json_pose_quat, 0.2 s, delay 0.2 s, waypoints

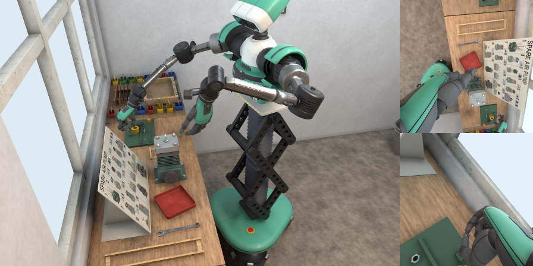R 622 -292 73, 0 0 -100, 99 17 0, 2, tips 18 34 106, 19 58 108, 6 44 64, -10 42 57, -22 41 52. L 501 302 450, 32 -85 -41, 8 -41 91, 10, tips 69 -88 87, 29 -109 120, 5 -116 127, -18 -110 121, -41 -93 104. Base. Camera 838 1257 1057, -31 -77 -56, -91 40 -4
{"right": {"position": [0.622, -0.292, 0.073], "rotation": [0.001, -0.646, -0.764, 0.000], "gripper": 0.002, "thumb": [0.018, 0.034, 0.106], "index": [0.019, 0.058, 0.108], "middle": [0.006, 0.044, 0.064], "ring": [-0.010, 0.042, 0.057], "little": [-0.022, 0.041, 0.052]}, "left": {"position": [0.501, 0.302, 0.450], "rotation": [0.528, 0.832, 0.122, 0.116], "gripper": 0.010, "thumb": [0.069, -0.088, 0.087], "index": [0.029, -0.109, 0.120], "middle": [0.005, -0.116, 0.127], "ring": [-0.018, -0.110, 0.121], "little": [-0.041, -0.093, 0.104]}, "base": [0.000, 0.000, 0.000]}

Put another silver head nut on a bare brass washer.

{"right": {"position": [0.609, -0.263, 0.163], "rotation": [0.000, -0.549, -0.836, -0.001], "gripper": 0.000, "thumb": [0.018, 0.036, 0.104], "index": [0.019, 0.055, 0.106], "ring": [-0.010, 0.041, 0.058], "little": [-0.021, 0.041, 0.052]}, "left": {"rotation": [0.531, 0.830, 0.125, 0.117], "thumb": [0.068, -0.087, 0.087], "index": [0.029, -0.110, 0.120], "middle": [0.005, -0.117, 0.127], "ring": [-0.018, -0.109, 0.122], "little": [-0.041, -0.093, 0.105]}}
